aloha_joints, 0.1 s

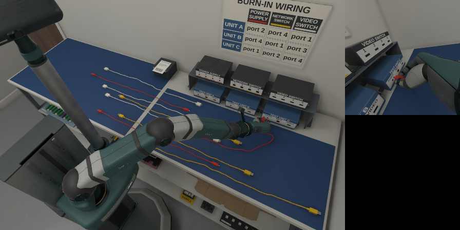R joints -54 65 64 -14 71, 526 694 935, -8 85 -51, 100 8 -3, 1, tips 16 36 124, 16 58 127, 7 45 63. Torso joints 632. Base. Camera 542 -31 1819, -38 49 -78, 85 51 -10
[-0.936, 1.130, 1.119, -0.237, 1.246, 0.01, 0.016, 0.036, 0.124, 0.016, 0.058, 0.127, 0.007, 0.045, 0.063, 0.632, 0.000, 0.000, 0.000]

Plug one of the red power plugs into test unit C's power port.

[-0.930, 1.274, 0.940, -0.211, 1.246, 0.00, 0.018, 0.054, 0.117, 0.020, 0.038, 0.118, 0.007, 0.045, 0.063, 0.632, 0.000, 0.000, 0.000]
